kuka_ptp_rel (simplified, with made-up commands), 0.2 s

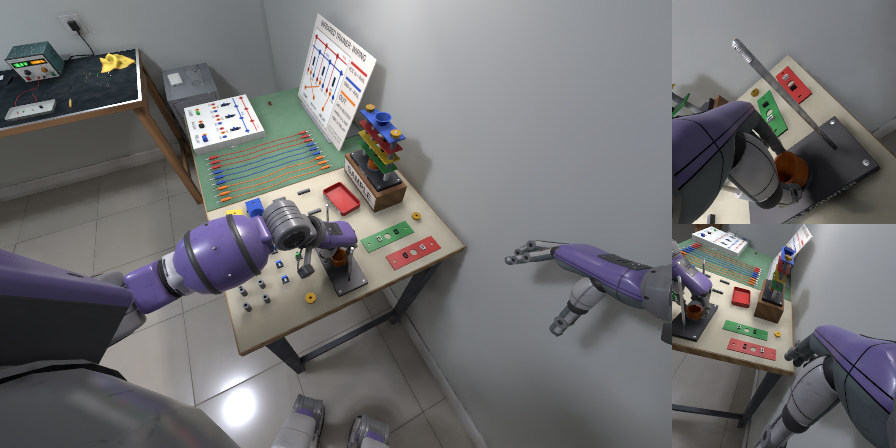R joints 17 93 -31 133 67 -32 28, 328 -249 200, -8 16 -98, 91 42 0, 96, tips 15 -12 123, 21 106 124, 4 106 125, -13 107 122. L joints 26 37 -43 108 36 -54 -5, 391 96 37, 6 5 -100, -66 75 0, 23, tips 15 -20 124, 14 -71 126, 7 -45 63, -10 -43 56. Torso joints 523. Base. Camera 93 20 605, 56 16 -82, 27 -96 0

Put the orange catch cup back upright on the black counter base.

L: GRIP(24.5)
L: SET_thumb({thumb_x -0.2, thumb_y 2.9, thumb_z 0.2})
L: SET_index({index_x 0.0, index_y -3.3, index_z 0.2})
